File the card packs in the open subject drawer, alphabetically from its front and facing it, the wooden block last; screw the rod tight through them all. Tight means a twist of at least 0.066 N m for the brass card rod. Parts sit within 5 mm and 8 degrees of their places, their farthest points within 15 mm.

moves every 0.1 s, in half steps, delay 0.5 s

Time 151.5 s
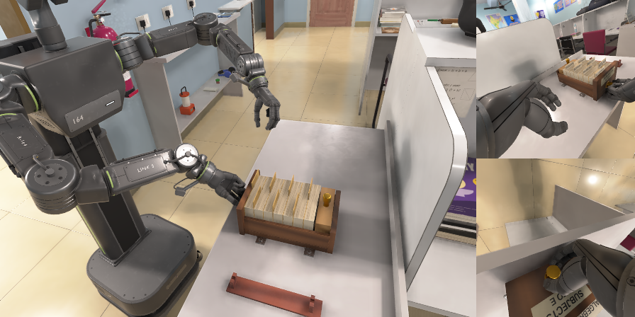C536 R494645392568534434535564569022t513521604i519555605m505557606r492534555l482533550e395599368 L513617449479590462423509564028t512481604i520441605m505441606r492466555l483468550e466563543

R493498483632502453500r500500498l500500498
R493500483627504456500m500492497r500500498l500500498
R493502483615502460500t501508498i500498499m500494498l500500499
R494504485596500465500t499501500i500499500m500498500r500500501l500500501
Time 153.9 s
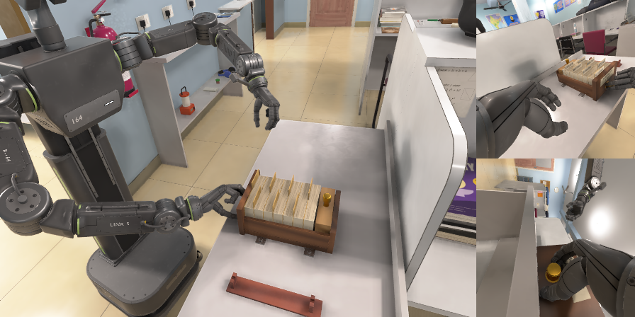C536 R494645392585550485540456580044t512506605i520564605m505563605r491533555l482533550e380607361 L513617449479590463423509564028t512481604i520441605m505441606r492466555l483468550e466563543

R498496501462502513500t500502499i500496499m500497499
R498496499512502497500t501505498i499492498m500495498r500501498l501501499
R496496495559500481500t501510497i499491498m500493497r500500497l501500498
R494496493587500470500t500507498i499495499m500494498l501500498
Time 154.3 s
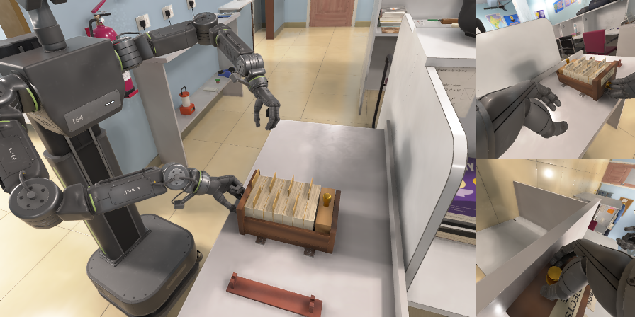C536 R494646392572545448540534585035t512512605i520559606m505561606r491533555l482533550e387607365 L513617449479590463423509564028t512481604i520441605m505441606r492466555l483468550e466563543

R493494492610500461500t500508498r500500498l501500498
R493494492623500457500t501510498i499495499m499494498r500500498l501500498
R493496490631500455500t502511498m499493498r500500498l500500498
R493496483634502452500i500495498r500500498l500500498e495470476
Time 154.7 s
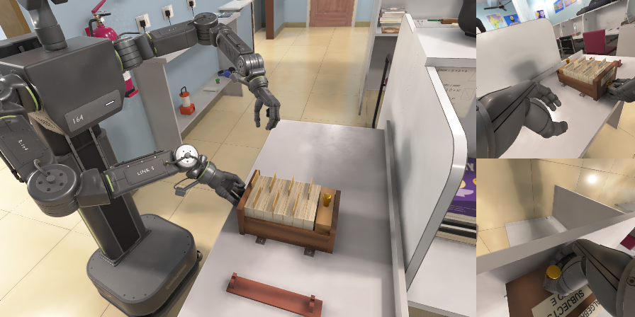C536 R494645392567535435536561570021t513521604i520553605m505557605r491534555l482533549e394603369 L513617449479590462423509564028t512481604i520441605m505441606r492466555l483468550e466563543

R494498479628504454500t503515496i500495498m500493498r500500498l500500498e513490502
R492500479621502458500t502511497i500495499m500493498e522526531
R493502483604500463500t500503499i499497499m500496499l501500500e525544551
R492504486583500471500t499498500i499499499m499498499r500500501l500500501
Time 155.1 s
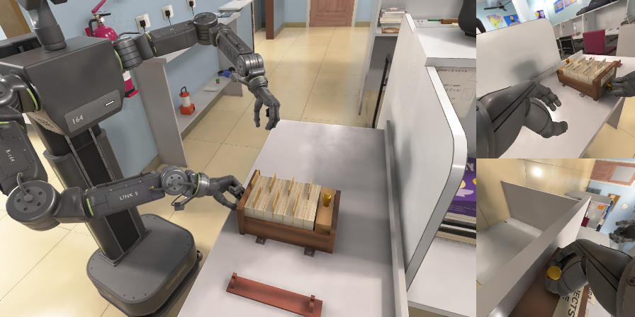C536 R494646393576552462542505591019t512522604i519551605m505556605r492534552l483533547e383609363 L513617449479590462423509564028t512481604i520441605m505441606r492466555l483468550e466563543

R493502490538500487500t498497500i499499499m499499499
R496500493490502503500t498497500i499499499m499500499
R498498499445502518500t499496500i499499499m500500499
R498496501413502530500t500495500i499501499m500503499
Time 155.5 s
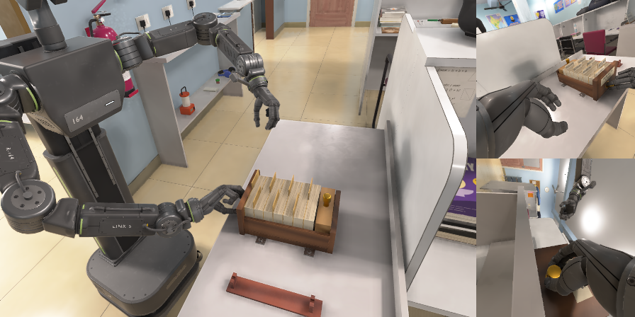C536 R494645392590544499534432565018t513523604i521552605m506556605r492533549l482533544e383607362 L513617449479590462423509563028t512481604i520441605m505441606r492466555l483468550e466563543

R499496504390500539500t501494501i499508500m500506500r500500503l500500501
R501496510377498543500t501497501i499509500m500506501l501499502
R500498515369496545500m501506501r500501503l501499502
R499500511367498545500t500503500i500499500m501503501r500501503l500500504
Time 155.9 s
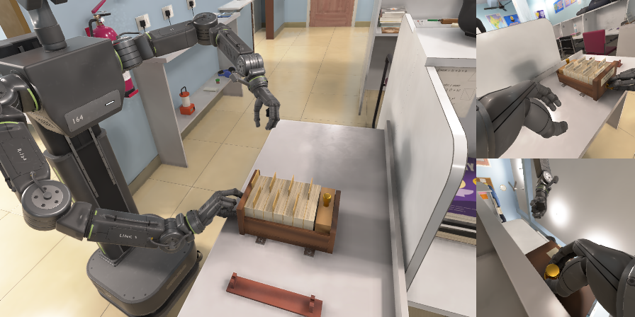C536 R494645392594532510525413542024t512521604i521556606m505558605r492533550l482533545e385612367 L513617449479590462423509564028t512481604i520441605m505441606r492466555l483468550e466563543

R499498504373500544500t500507500i501491500m500497501
R498498501380504540500i501490500m500490500
R498496501398504534500t500505500i500495500m500495500
R498498501417504529500t500499500i500497500m500495500
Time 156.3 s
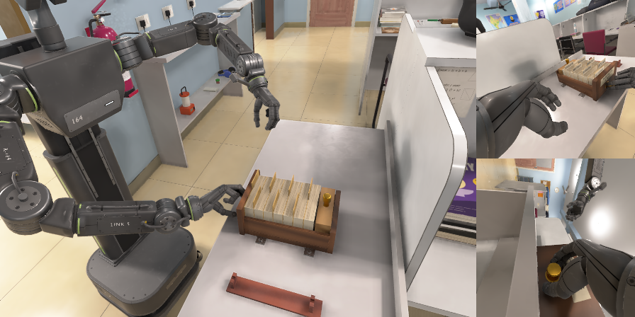C536 R494645392585550485540456580035t512515604i520563605m505561604r492533553l482533546e381606361 L513617449479590463423509564028t512481604i520441605m505441606r492466555l483468550e466563543

R498498501462502513500t500503499m500499500
R498498499512500497500t501508498i499496499m500497499r500500498l500500498
R496496495559500481500t501513497i499495499m500496498l501500498
R494496493589500470500t501510498i499497499r500500497
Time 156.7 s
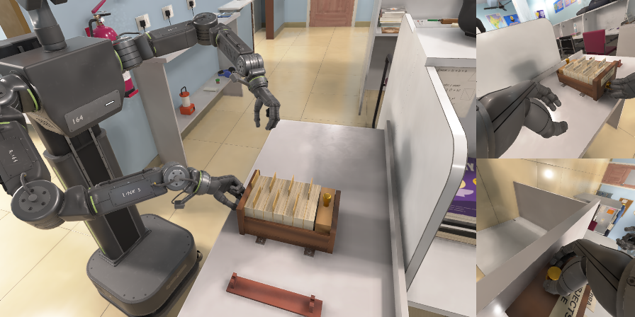C536 R494646392573545448540534585026t512520605i520558605m505561605r492534555l482533550e386609367 L513617449479590463423509564028t512481604i520441605m505441606r492466555l483468550e466563543

R494496493610500463500t500510497l501501498
R494496493621498458500t501511497i500497499m499495498r500500498
R495496491623500457500t502512497i500496499m499494498r500500498l500500498
R494496485621504458500i500497499r500500498l500500498e506444465
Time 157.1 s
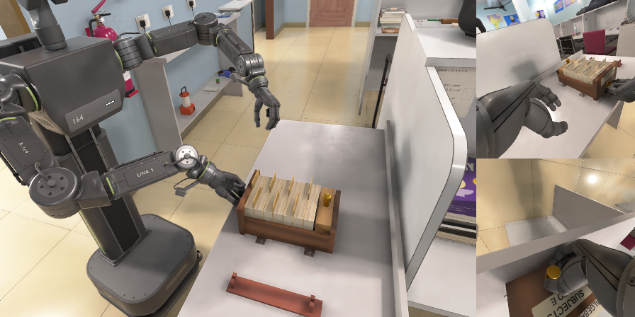C536 R494645392568535435536561570021t513522604i520554605m506557605r492534555l482533550e393606370 L513617449479590462423509564028t512481604i520441605m505441606r492466555l483468550e466563543

R494496479615506460500t503517495i500496499m500495499r500500498e520462490
R492500481611502461500t501515496i499496499r500500498l500500498e523508522
R494502485604500463500t500507498i499496499m500495499r500500499l500500499e526538545
R494502487591500469500t499499500i499498499m500498499r500500501l500500501
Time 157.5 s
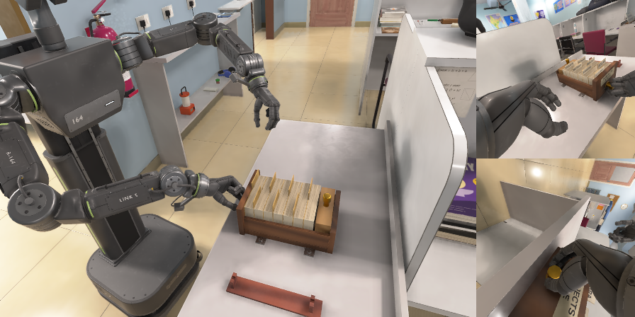C536 R494646392577552462542504591019t512523604i519553605m505557604r492534552l483533547e382611364 L513617449479590463423509564028t512481604i520441605m505441606r492466555l483468550e466563543

R495502489557500481500t499498500i500499499m499499499
R496500493508500498500t499498500i499500499m499500499
R497498497460500514500t499498500i499500500m500501500
R500496500424502526500t500497500i499499500m500502500
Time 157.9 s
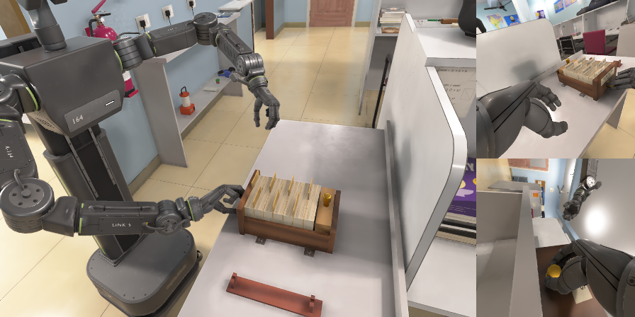C536 R494645392589545496536436568018t514525604i520553605m505558605r492534550l482533545e383605361 L513617449479590462423509563028t512481604i520441605m505441606r492466555l483468550e466563543

R499496504403502533500t500493500i500505500m500507500r500500502l500500501
R500496506394500536500i499506500m500508501r500500503
R500496513390496539500i499507500m500508501l500500501
R500498515383496541500t499498500i500503500m500507502l500500501e493550531
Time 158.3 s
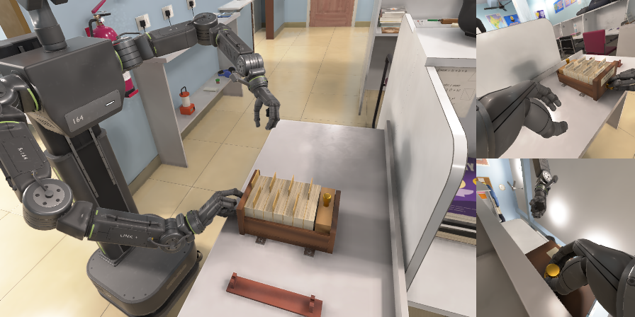C536 R494645392594532511525412540022t513523604i521556605m505559604r492534551l482533546e385611367 L513617449479590462423509564028t512481604i520441605m505441606r492466555l483468550e466563543

R499500511376498545500t499503500i500498500m500502502r500500502l500499503e523536543
R500498500377502543500t500505500i500491500m500491500e552502541
R499498498382504539500t500505500i500493500m500488500
R500498500399502532500t500504500i500495500m500492500
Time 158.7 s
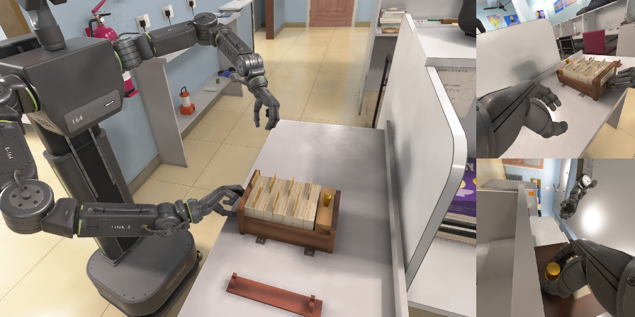C536 R494645391589546493537439570030t513518604i520560605m505562604r492534552l482533546e382605360 L513617449479590463423509564028t512481604i520441605m505441606r492466555l483468550e466563543

R499498502420502526500t500503500i500497500m500495500
R498498501468502512500t500501500i500499500m500499500
R498496499515502495500t500505499i500497499m500497499r500500499l501501499
R496496495561500480500t500511497i500495499m500495498r500500497l501501498
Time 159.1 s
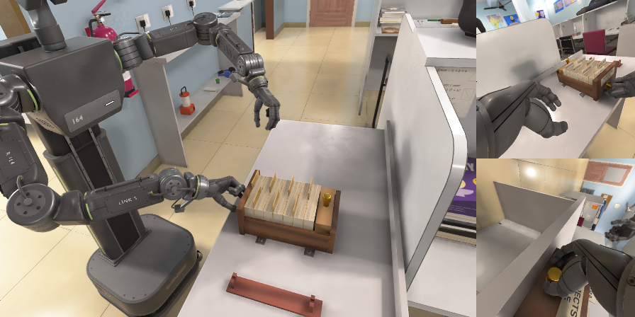C536 R494646393575549456541518589032t513518604i520561605m505565605r492534555l482532549e384611366 L513617449479590463423509564028t512481604i520441605m505441606r492466555l483468550e466563543

R496494493589500470500t500513496i499495498m500494497
R493494492610500461500t500510497i499497499m500494498l500500498
R494494493623498457500t501511497m500493498r500500498l500500498
R493494492619500457500r500500498
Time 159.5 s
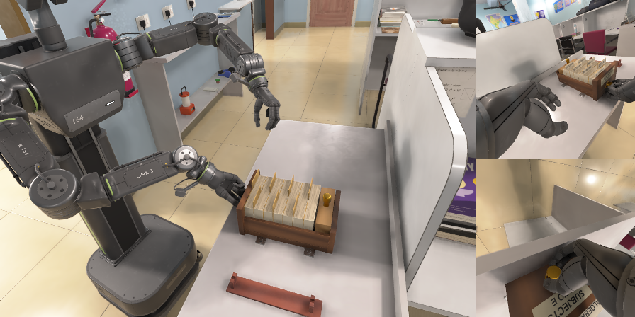C536 R494645392567534434535564569022t513521604i520556605m505557605r492534555l482532550e393607371 L513617449479590462423509564028t512481604i520441605m505441606r492466555l483468550e466563543

R495496485610504461500t502514497i500496500m499493498r500500498l500500498e507432460
R494498481602506466500t502516496r500500498e525450484
R493500483602502466500t501514496i500496499m499492497r500500498l500501498e527492515
R494502485602500464500t500508498i500496499m500493498l500500499e526530540
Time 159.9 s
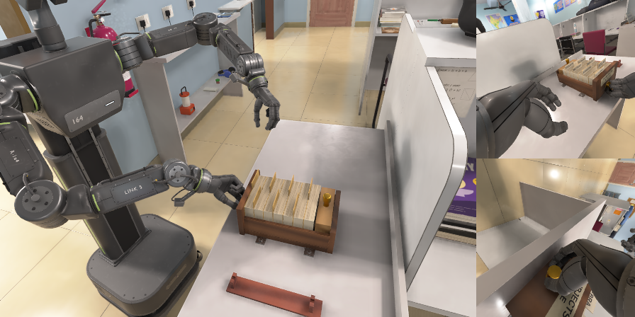C536 R494646392573549453542522588019t513523604i519553604m506557605r492534552l482533548e384611366 L513617449479590463423509564028t512481604i520441605m505441606r492466555l483468550e466563543

R494502485593500468500t500502499i500499499m500498499r500500501l500500501
R494504487576500474500t499499500i499500500m500500499
R495502489547500484500t499498500i499500500m499500500
R496502493t499498500i499500500m500501500
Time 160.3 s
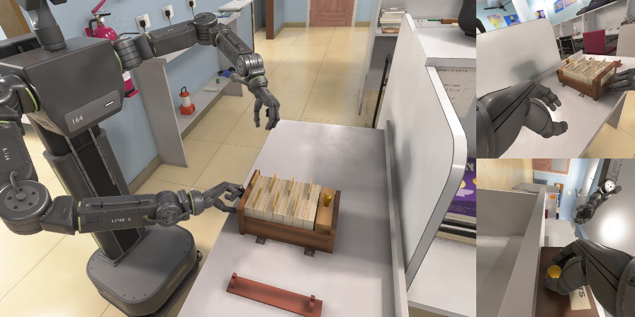C536 R494645392586550487539453579018t514524604i520553605m505557605r492534550l482533545e382605360 L513617449479590462423509564028t512481604i520441605m505441606r492466555l483468550e466563543

Rt499497500i499500499m500501500
Rt500494500i499505499m500505500r500500501l500500501
Rt499493500i499505499r500500503l500499502
Rt499492501i500506500r500500503
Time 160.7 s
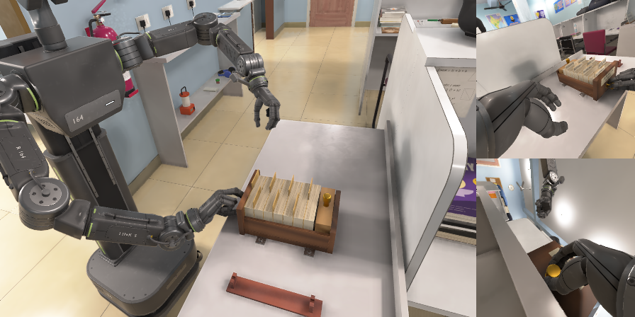C536 R494645392594532511525412541021t514523604i520555605m506559605r492534550l482534545e386611367 L513617449479590462423509564028t512481604i520441605m505441606r492466555l483468550e466563543

R498502501498500501500t499492501i501501501m500502501r499500503l501499502
R498502501481500506500t499489501i501501501m500503501l500500502
R499500502460500514500t499489500m500504500r500500502
R501500504432500524500t499488500l500500501
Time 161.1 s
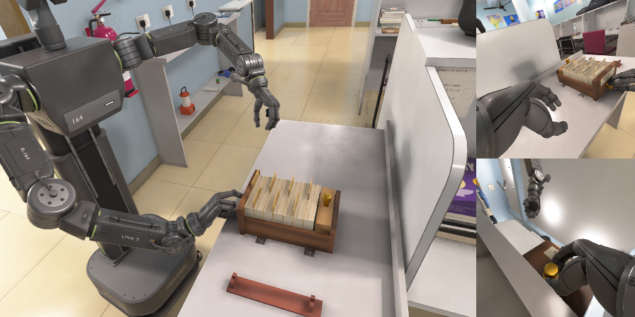C536 R494645391595527514522408532025t514522604i520559605m506560605r492534551l482534546e387613369 L513617449479590463423509564028t512481604i520441605m505441606r492466555l483468550e466563543

R502498506409500531500t499489500e487440448
R500498506401500533500t500491500m500503501
R500498508404500535500l500500501
R500498513410498533500t501502500m499504502e477536507
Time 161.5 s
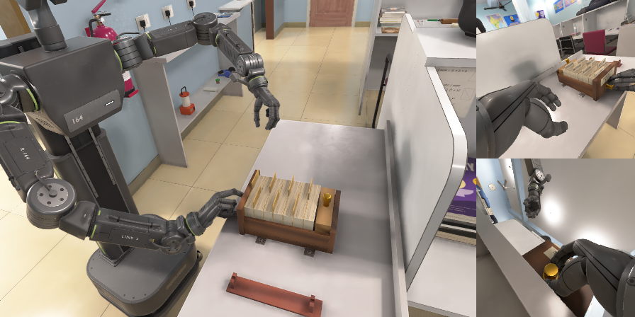C536 R494645391595528513523409534030t513520604i520564606m505562605r491534554l482532549e386612369 L513617449479590462423509564028t512481604i520441605m505441606r492466555l483468550e466563543

R500498515400494536500t501506500e485566536
R500500508387498540500t500503501i500497500m500503502e514550548
R500500500379502542500t500506500i500493499m500494500e545514545
R500500500380504540500t500510500m500489500
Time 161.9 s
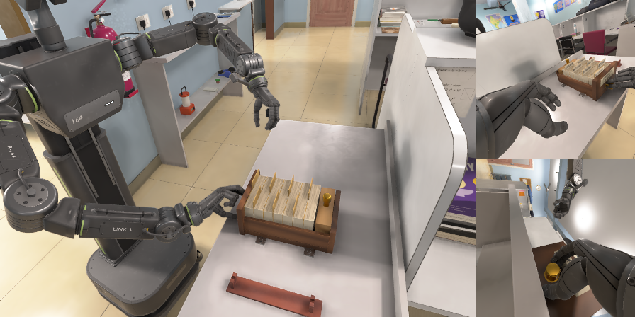C536 R494645391590543498534432564040t512511604i520564606m505563604r492534555l482532549e383604361 L513617449479590463423509564028t512481604i520441605m505441606r492466555l483468550e466563543

R500498500395504533500t500511500i500494500m500494500
R501498502414502527500t500505500m500495500
R498496501456500515500t500500499i500501500m500499500
R498496499504500499500t500504498i499499499m500497499r500500499l500500499
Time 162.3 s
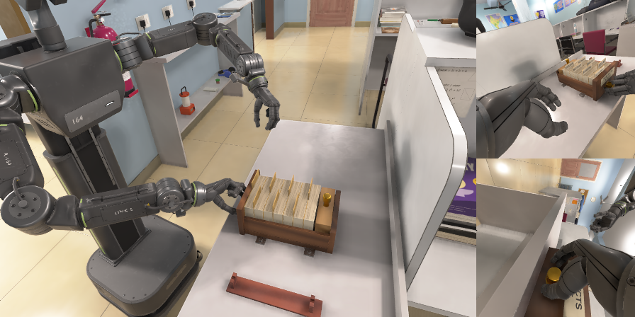C536 R494646393579552467541495591040t513512605i520563606m505566606r492534555l482532550e381612364 L513617449479590463423509564028t512481604i520441605m505441606r492466555l483468550e466563543

R497494497551500483500t500510497i499497498m500495498r500500498l501500498
R496494495585500471500t500513497i499495499m500494498r500500497
R494494493608500464500t500508499i500498500m500495499l501501498
R494496493621498458500t500509498i500498500m500494498r500500498l501500498
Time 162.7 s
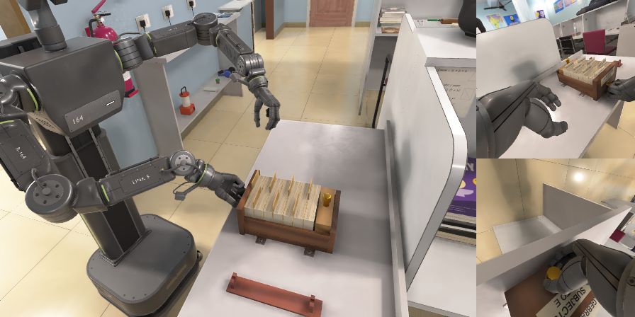C536 R494646392568537437537558573023t513521605i520556605m505557605r492534555l482532550e391609371 L513617449479590462423509564028t512481604i520441605m505441606r492466555l483468550e466563543

R496496493615500460500t501511497r500500498l500500498
R497496488598504465500t502513496i500498499r500500498l500500498e507424452
R497496482583506471500r500500498l500500498
R493498483576504474500t501515496i500497499m499493498r500500498
